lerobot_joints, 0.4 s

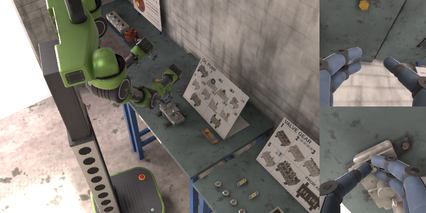R joints -47 32 46 31 -102 53, 394 192 926, 1 0 -100, 99 -11 1, 1, tips 0 -10 145, 12 7 146, -12 8 146. L joints 21 -14 125 -47 -87 -83, 399 446 1083, 39 27 -88, -44 89 8, 32, tips 0 25 145, 12 -24 147, -12 -24 147. Torso joints 820. Base. Camera 35 -1225 2517, 15 65 -75, 95 -30 -8
{"right_j1.pos": -46.8, "right_j2.pos": 31.8, "right_j3.pos": 45.6, "right_j4.pos": 31.1, "right_j5.pos": -101.7, "right_j6.pos": 52.9, "right_grip.pos": 1, "right_thumb_x.pos": 0.0, "right_thumb_y.pos": -10.3, "right_thumb_z.pos": 145.0, "right_index_x.pos": 11.5, "right_index_y.pos": 6.8, "right_index_z.pos": 145.6, "right_middle_x.pos": -11.5, "right_middle_y.pos": 8.4, "right_middle_z.pos": 146.1, "left_j1.pos": 20.7, "left_j2.pos": -13.9, "left_j3.pos": 124.7, "left_j4.pos": -46.8, "left_j5.pos": -87.1, "left_j6.pos": -83.2, "left_grip.pos": 25, "left_thumb_x.pos": 0.0, "left_thumb_y.pos": 24.9, "left_thumb_z.pos": 145.5, "left_index_x.pos": 11.5, "left_index_y.pos": -24.1, "left_index_z.pos": 147.0, "left_middle_x.pos": -11.5, "left_middle_y.pos": -24.2, "left_middle_z.pos": 146.8, "t1.pos": 819.6, "forward.pos": 0.0, "left.pos": 0.0, "turn_left.pos": 0.0}

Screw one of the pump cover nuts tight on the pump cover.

{"right_j1.pos": -45.6, "right_j2.pos": 17.6, "right_j3.pos": 67.9, "right_j4.pos": 38.4, "right_j5.pos": -72.2, "right_j6.pos": 104.8, "right_grip.pos": 0, "right_thumb_x.pos": 0.0, "right_thumb_y.pos": -2.6, "right_thumb_z.pos": 141.9, "right_index_x.pos": 11.5, "right_index_y.pos": 2.2, "right_index_z.pos": 143.7, "right_middle_x.pos": -11.5, "right_middle_y.pos": 3.1, "right_middle_z.pos": 144.0, "left_j1.pos": 20.7, "left_j2.pos": -13.9, "left_j3.pos": 124.7, "left_j4.pos": -46.8, "left_j5.pos": -87.2, "left_j6.pos": -83.1, "left_grip.pos": 25, "left_thumb_x.pos": 0.0, "left_thumb_y.pos": 25.0, "left_thumb_z.pos": 145.4, "left_index_x.pos": 11.5, "left_index_y.pos": -23.5, "left_index_z.pos": 147.0, "left_middle_x.pos": -11.5, "left_middle_y.pos": -23.8, "left_middle_z.pos": 146.8, "t1.pos": 819.6, "forward.pos": 0.1, "left.pos": -0.1, "turn_left.pos": 0.0}
